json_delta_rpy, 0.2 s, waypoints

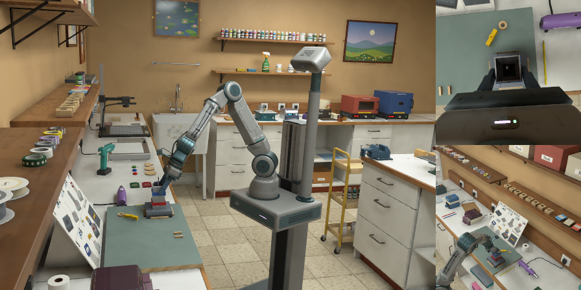R 571 -102 129, 45 -19 -87, -37 -93 1, 57. Camera 1354 1406 737, -57 -79 -23, -82 58 4

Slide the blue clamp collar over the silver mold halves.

{"arm": {"position": {"x": 0.5, "y": 0.6, "z": -0.3}, "rotation": {"roll": 0.3, "pitch": 0.6, "yaw": 0.0}, "grip": 0.66}}
